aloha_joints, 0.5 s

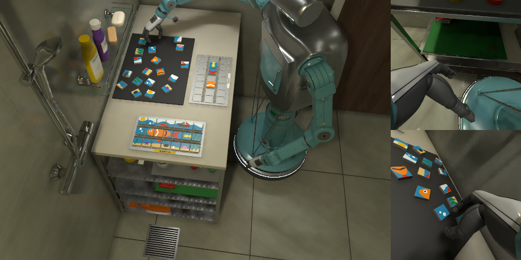R joints 66 65 -60 75 78 -49 0, 591 -476 865, -1 0 -100, 99 10 -1, 44, tips 15 17 124, 21 76 125, 4 76 125. L joints -9 18 -16 68 51 -37 1, 213 190 472, -42 -51 -75, -87 -3 50, 96, tips 15 12 123, 21 -106 124, 4 -106 125. Torso joints 260. Base. Camera 816 984 2219, -16 -52 -84, -95 30 0
[-0.148, 0.307, -0.271, 1.194, 0.899, -0.643, 0.026, 1.00, 0.015, 0.012, 0.123, 0.021, -0.106, 0.124, 0.004, -0.106, 0.125, 1.158, 1.141, -1.054, 1.301, 1.356, -0.851, 0.005, 0.46, 0.015, 0.017, 0.124, 0.021, 0.076, 0.125, 0.004, 0.076, 0.125, 0.260, 0.000, 0.000, 0.000]

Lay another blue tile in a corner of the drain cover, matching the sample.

[-0.148, 0.307, -0.271, 1.194, 0.899, -0.643, 0.026, 1.00, 0.015, 0.012, 0.123, 0.021, -0.106, 0.124, 0.004, -0.106, 0.125, 1.235, 1.000, -1.069, 1.098, 1.055, -0.904, 0.422, 0.46, 0.015, 0.017, 0.124, 0.021, 0.075, 0.125, 0.004, 0.076, 0.125, 0.260, 0.000, 0.000, 0.000]
